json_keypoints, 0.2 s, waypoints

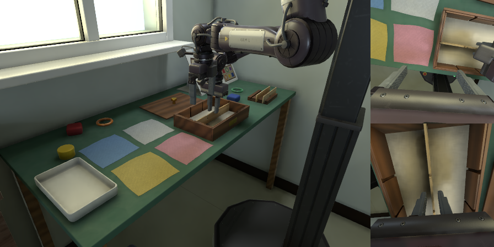R 353 -32 60, 0 0 -100, 100 -7 0, 24. L 309 128 180, 0 0 -100, 0 -100 0, 110. Base. Camera -126 826 482, 53 -72 -45, -81 -59 0
{"right": {"points": [352.2, -32.2, 179.7, 330.5, -30.6, 59.6, 374.6, -33.8, 59.7]}, "left": {"points": [309.3, 128.5, 299.5, 309.0, 63.5, 179.5, 309.0, 193.5, 179.5]}, "base": [0.0, 0.0, 0.000]}

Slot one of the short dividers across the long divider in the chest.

{"right": {"points": [350.5, -39.1, 218.6, 328.5, -37.9, 98.6, 372.6, -41.2, 98.6]}, "left": {"points": [308.6, 128.4, 299.7, 308.5, 63.4, 179.7, 308.4, 193.4, 179.6]}, "base": [0.2, 0.2, 0.000]}
